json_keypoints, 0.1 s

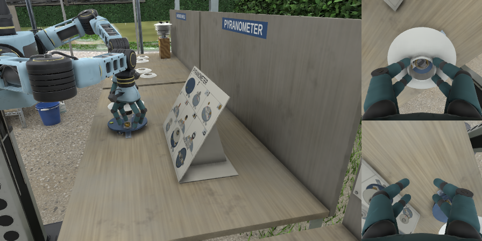R 423 -197 122, -1 0 -100, -76 64 1, 45, tips 19 -31 131, 19 30 131, -19 31 131, -19 -32 131. L 428 14 135, 0 1 -100, -76 -65 0, 40, tips 20 27 130, 19 -28 131, -19 -28 131, -19 28 131. Base. Camera 369 -1072 498, 25 88 -41, 96 -28 -3
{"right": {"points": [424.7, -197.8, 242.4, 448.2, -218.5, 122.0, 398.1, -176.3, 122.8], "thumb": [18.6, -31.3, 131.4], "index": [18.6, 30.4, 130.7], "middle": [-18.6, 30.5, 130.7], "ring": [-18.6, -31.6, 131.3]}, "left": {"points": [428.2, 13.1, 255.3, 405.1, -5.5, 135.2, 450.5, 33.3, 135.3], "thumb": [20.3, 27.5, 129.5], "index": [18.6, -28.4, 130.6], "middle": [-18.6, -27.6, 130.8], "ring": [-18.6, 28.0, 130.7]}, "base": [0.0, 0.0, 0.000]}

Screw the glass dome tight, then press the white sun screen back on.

{"right": {"points": [424.9, -198.2, 242.2, 448.5, -218.9, 121.8, 398.2, -176.6, 122.6], "thumb": [18.6, -31.2, 131.4], "index": [18.6, 30.3, 130.8], "middle": [-18.6, 30.1, 130.8], "ring": [-18.6, -31.4, 131.4]}, "left": {"points": [425.9, 15.8, 234.8, 408.2, 2.0, 114.7, 442.5, 31.2, 114.8], "thumb": [19.1, -1.2, 117.6], "index": [11.6, 15.6, 108.6], "middle": [-25.6, 16.4, 105.8], "ring": [-25.6, -16.0, 107.7]}}
